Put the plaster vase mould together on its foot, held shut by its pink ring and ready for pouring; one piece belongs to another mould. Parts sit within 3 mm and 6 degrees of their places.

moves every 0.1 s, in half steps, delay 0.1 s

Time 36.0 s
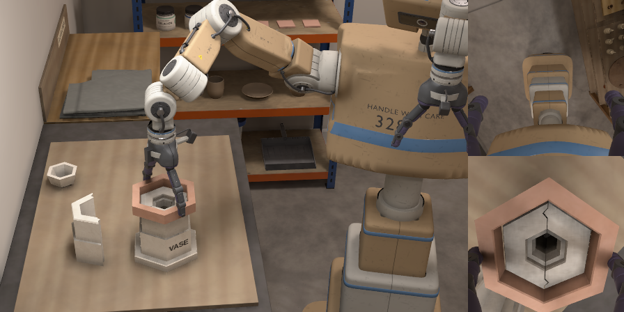C533 R466738578499600501560502420126t500424645i500574645e494655626 L606693564500600500401500516126t500575646i500426647e654635608

R502546503
R502544503
R504530502
R505518504
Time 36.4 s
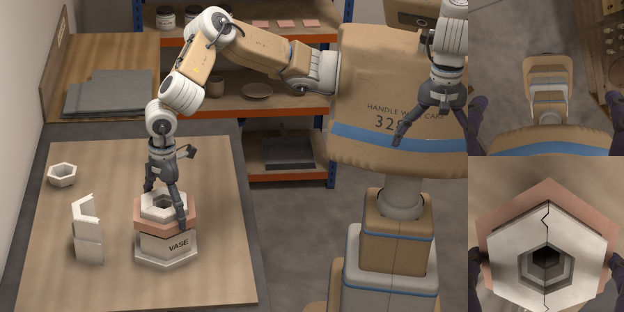C533 R466748578499600501560502420126t500424645i500574645e491660626 L606693564500600500401500516126t500575646i500426647e655635608

hold
hold
hold
Rt500521506i500468506
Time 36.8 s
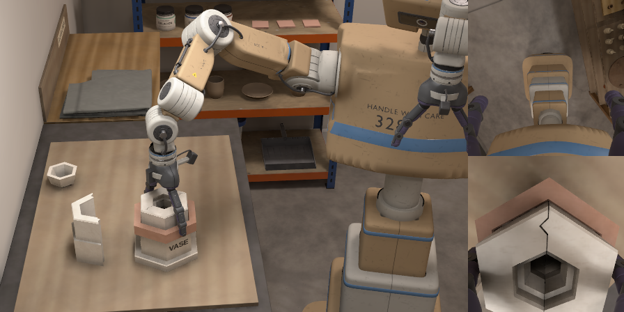C533 R466751578499600501560501420126t500424645i500574645e490662626 L606693564500600500401500516126t500575646i500426647e655635608

Rt500507503i500489504
Rt500499500i500501500
R502494503t500497499i500503500
R502492503t500496497i500504498
R504490502t500491494i500509495
R503476501t500494496i500507495
R503458501t500497498i500504497
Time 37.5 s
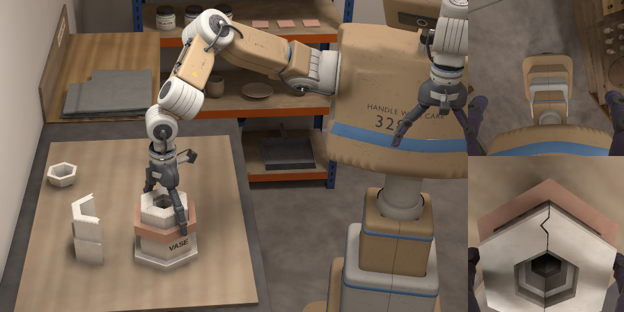C533 R466750578499600501560501420126t500419642i500579643e490661626 L606693564500600500401500516126t500575646i500426647e654635608

R503438501t500501501
R504430502499500498500i500499501
R504436502
R502452503t500501500
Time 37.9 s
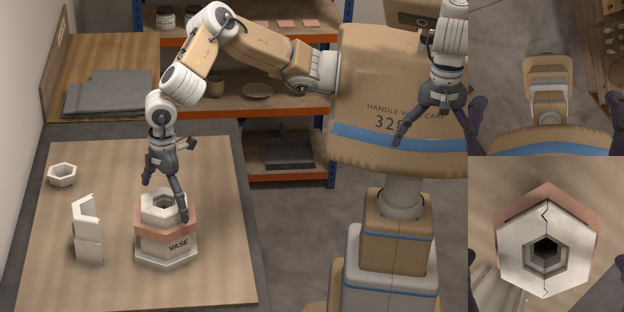C533 R466740578499600501560501420126t500416641i500583641e493656627 L606693564500600500401500516126t500575646i500426647e654635608

R502472503
R504488502500500500500
hold
hold
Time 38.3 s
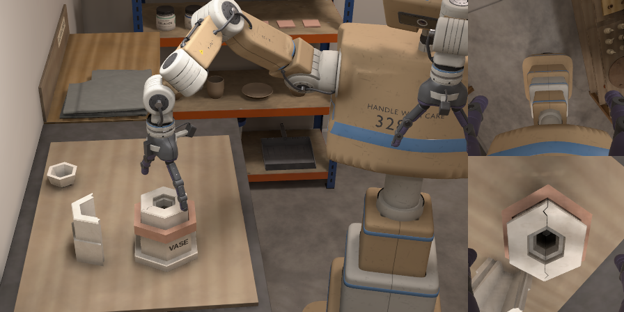C533 R466733578500600500560500420126t500417641i500583641e495653627 L606693564500600500401500516126t500575646i500426647e654635608

R502496503 B500499501
B498493504
B495481510
B492469516
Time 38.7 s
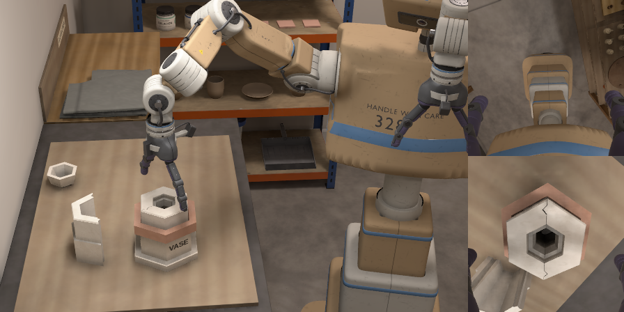C533 R465733577499600500560501420126t500417641i500583641e494653627 L605693564500600501401500515126t500575646i500426647e654635608

B491460520
B490458521
B490460520
B492469515
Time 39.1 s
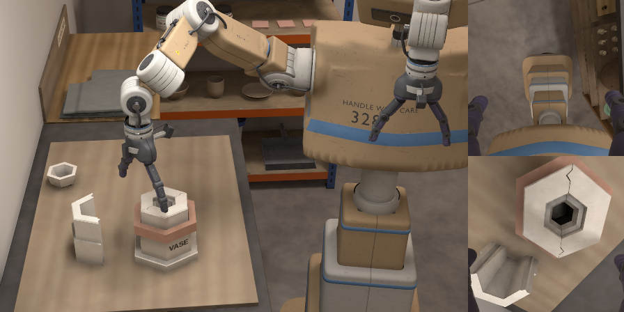C533 R453734575500600500565500424126t500417641i500583641e481654626 L593693570501600500400501509126t500575646i500426647e641635616

B496481509
hold
hold
hold
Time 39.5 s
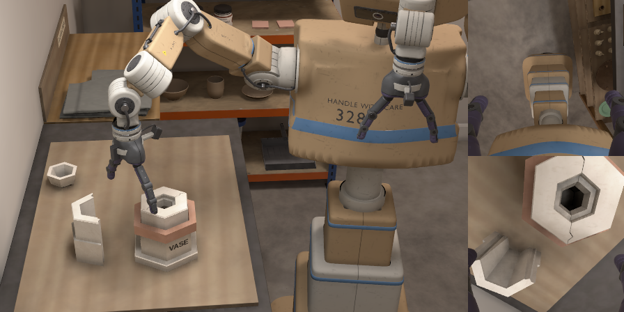C533 R449733574500600500567500425126t500417641i500583641e474653625 L590693572500600500400500507126t500575646i500426647e635635620

hold
hold
hold
hold
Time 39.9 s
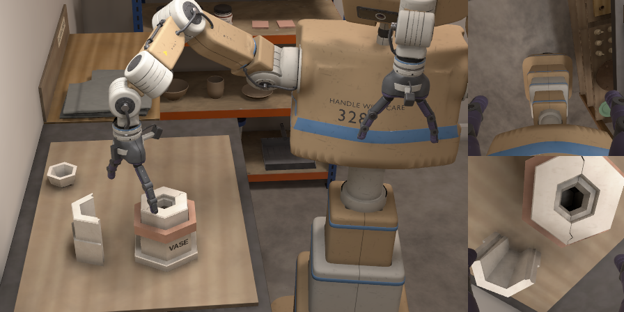C533 R449734574500600500567500425126t500417641i500583641e474654625 L589693572500600500400500507126t500575646i500426647e634635620

hold
R489496516t500510505i500489505
R469498534500502500500t500511505i500488505
R452498551500504500500t500510505i500488505 L500498504
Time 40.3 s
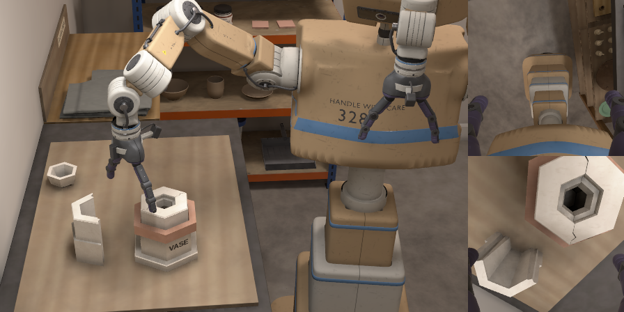C533 R447733576500600500566500425126t500421643i500579643e474653626 L590693572500600500400500507126t500575646i500426647e634635620

R441498563500504500500t500506502i500491502
R430496572500504500500t500504501i500486501
R426496577500504500500t500504500i500488500
R424496578501506502500t500508500i500489500
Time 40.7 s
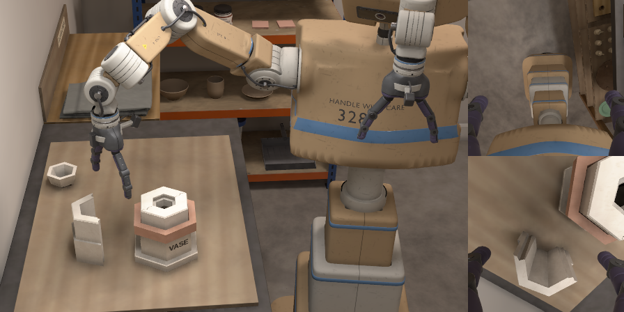C533 R434733588501600500564499423117t500430647i500564647e469655632 L589693572500600500400500507126t500575646i500426647e634635620

R423498581t500510500i500489500
R428504581501504502500t500509500i500495500
R429512582501506502500t500508500i500495500
R434524584501506502500t500507500i500497500
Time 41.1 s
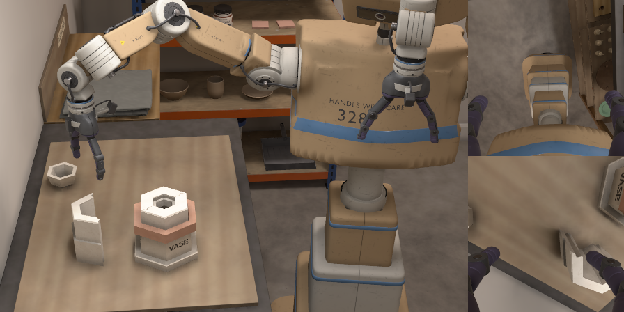C533 R417734605501600500562499421096t500441647i500553647e465657637 L589693572500600500400500507126t500575646i500426647e634635620

R442534584501504502500t500506500i500500499
R449544584501504502500i500488500
R452550582501506502500t500501499i500499500
R455554583501506502500t500502499
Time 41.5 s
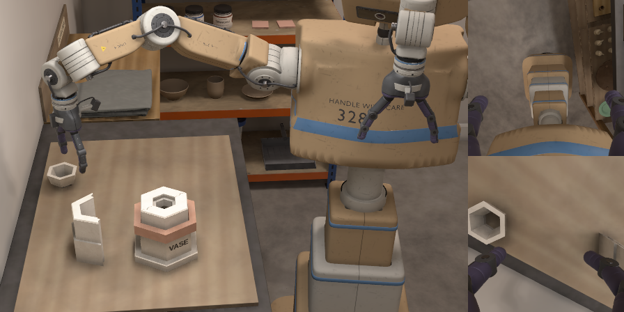C533 R405743622501600500559499419084t500447647i500548647e460665642 L589693572500600500400500507126t500575646i500426647e634635620

R458554583501504502500
R462550578501504502500t500501500
R465544569499504503500
R474532552499504503500
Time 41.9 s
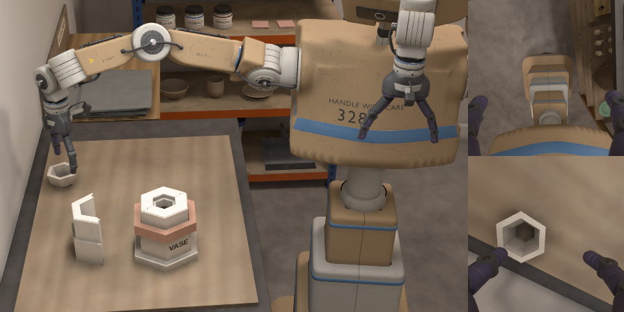C533 R395754638501600500556500417084t500449646i500550647e455676646 L589693572500600500400500507126t500575646i500426647e634635620

R482522539
R493510523
hold
hold
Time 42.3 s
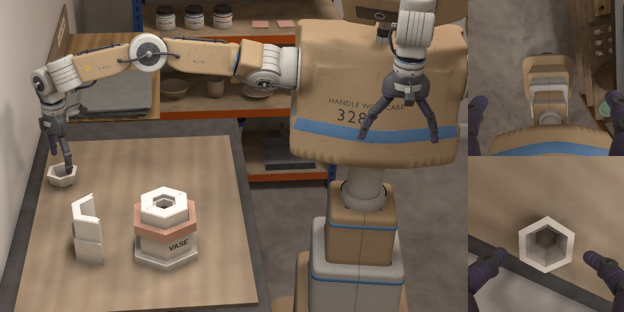C533 R391759644500600500555500417084t500449646i500550647e453683648 L589693572500600500400500507126t500575646i500426647e634635620

hold
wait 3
R508496502
hold
R506496501
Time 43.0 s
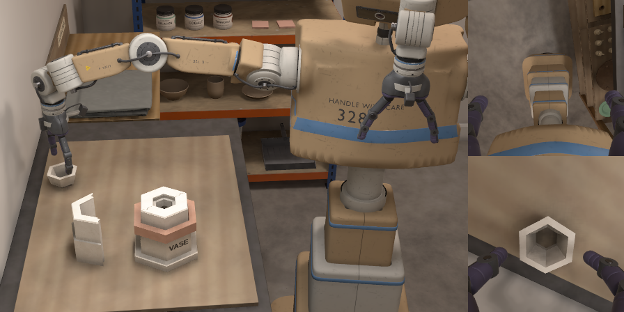C533 R391759644500600500555500417084t500449646i500550647e453683649 L589693572500600500400500507126t500575646i500426647e634635620

hold
R504500502
R504516502
R504532502
